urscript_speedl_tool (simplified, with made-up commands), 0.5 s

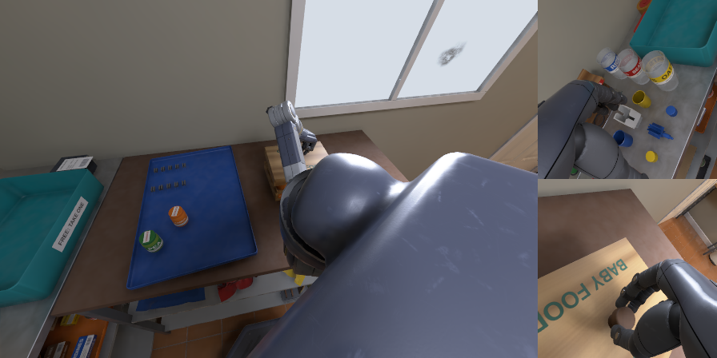R 126 506 613, 0 100 0, 83 0 56, 20, tips 16 29 124, 24 62 125, 6 65 125, -10 42 56, -22 42 51. L -528 316 -151, 0 100 0, 90 0 -43, 96, tips 15 12 123, 21 -106 124, 4 -106 125, -13 -107 122, -28 -104 102. Base. Head -56 47. Camera 662, 0 73 68, 100 0 0

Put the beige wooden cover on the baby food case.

right: speedl(in_tool([0.002, 0.000, 0.013, -0.04, -0.01, -0.08]), a=5)
right: rq_move(242)
right: set_thumb([0.000, 0.000, 0.000])
right: set_index([0.000, 0.000, 0.000])
right: set_middle([0.000, 0.000, 0.000])
right: set_ring([0.000, 0.000, 0.000])
right: set_little([0.000, 0.000, 0.000])
left: speedl(in_tool([0.000, 0.000, 0.000, 0.00, 0.00, 0.00]), a=5)
left: rq_move(0)
left: set_thumb([0.000, 0.000, 0.000])
left: set_index([0.000, 0.000, 0.000])
left: set_middle([0.000, 0.000, 0.000])
left: set_ring([0.000, 0.000, 0.000])
left: set_little([0.000, 0.000, 0.000])
set_base([0.000, 0.000, 0.000])
set_head([0.00, 0.00])
